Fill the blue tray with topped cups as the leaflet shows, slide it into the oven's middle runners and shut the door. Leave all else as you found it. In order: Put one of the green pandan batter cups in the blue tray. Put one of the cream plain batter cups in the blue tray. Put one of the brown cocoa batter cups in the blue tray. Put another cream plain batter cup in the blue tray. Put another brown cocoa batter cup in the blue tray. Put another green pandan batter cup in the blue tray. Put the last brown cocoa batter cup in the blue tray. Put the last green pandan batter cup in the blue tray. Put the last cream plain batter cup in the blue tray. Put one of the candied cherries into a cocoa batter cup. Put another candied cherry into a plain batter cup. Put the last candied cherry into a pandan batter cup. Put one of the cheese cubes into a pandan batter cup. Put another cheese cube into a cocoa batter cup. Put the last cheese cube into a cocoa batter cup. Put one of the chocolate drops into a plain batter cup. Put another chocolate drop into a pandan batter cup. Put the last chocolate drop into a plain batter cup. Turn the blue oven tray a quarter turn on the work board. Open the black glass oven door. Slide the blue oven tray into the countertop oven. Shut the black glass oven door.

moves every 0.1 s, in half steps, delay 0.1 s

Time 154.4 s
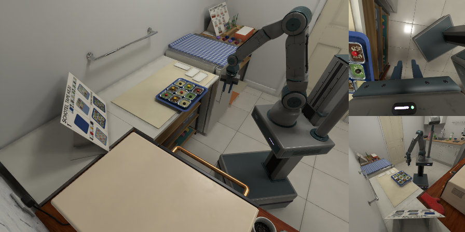C544 R598689511500600500593500464025e641564472

B487499510
R500502502
hold
hold
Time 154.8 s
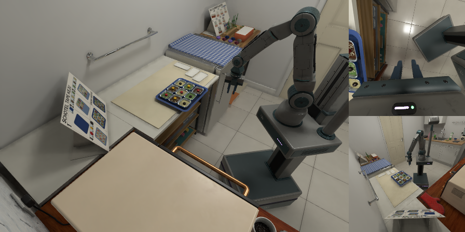C544 R601689510500600500594500466025e644564472

hold
R478500497505494505510 B500500500
R452500493514488511500
R422500484522482519500
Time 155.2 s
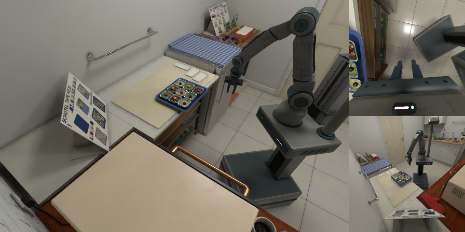C544 R598689510497600503595503469035e643564471

R399498475527476527500
R384494459525472533500
R378488443522470538500
R381480427518468539500
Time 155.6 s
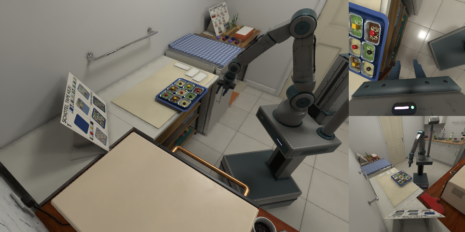C544 R576689503475595518596527489035e639565465

R388476415512468538500
R397474402506470538500
R408472393502470537500
R420468385500468535500
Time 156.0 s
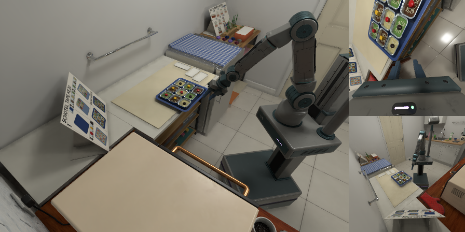C544 R551683481443581514582555515035e636566460

R429466379498468534500
R441466372492468533500e492504490
R453466366489468530500e490504491
R466464363487468530500
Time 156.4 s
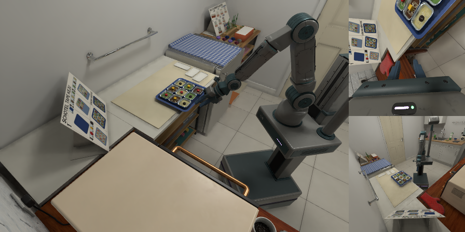C544 R539676457426568498565571528035e635567458

R476462363485468527500
R487462360484468525500
R497462360482468525500
R510462361481466522500
